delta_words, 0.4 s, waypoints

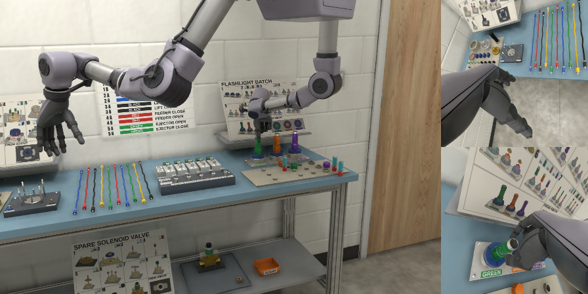R 164 419 1571, 1 100 -1, 19 1 98, 20, tips 15 22 124, 23 71 125, 5 43 74, -11 40 66, -27 37 59. L -431 262 963, 32 93 -19, 78 -37 -51, 96, tips 15 12 123, 26 -105 124, 5 -106 125, -16 -106 122, -40 -102 103. Base. Camera 1402, -1 28 96, 100 3 0

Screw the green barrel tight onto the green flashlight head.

R left 1 away 5 ccw 50 tipleft 1 open 1t500500500i500500500m500500500r500500501l500500500 L right 0 tipaway 0 B500500500
